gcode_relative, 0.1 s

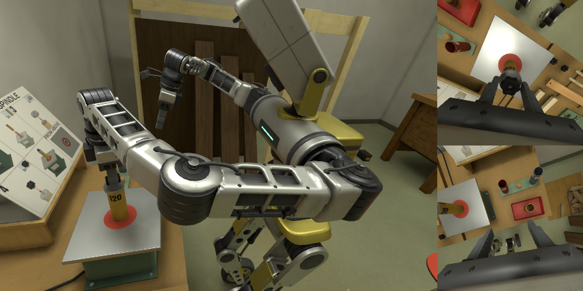R 396 -242 361, 28 -1 -96, -6 -100 0, 72. L 515 -9 303, 0 0 -100, -31 95 0, 46. Base. Camera 375 458 695, -23 -82 -52, -97 21 10

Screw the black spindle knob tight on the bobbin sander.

T2 G91 G1 X0.0 Y0.0 Z0.0 A0.0 B-0.1 C11.9 S45.9
